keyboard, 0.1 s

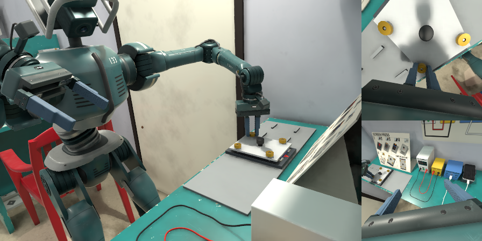R -184 122 421, 79 59 -15, -16 -4 -99, 110. L 224 382 827, 0 100 0, -100 0 5, 21. Base. Camera 1234, -4 35 94, 99 10 0

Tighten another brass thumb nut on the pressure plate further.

L> z12
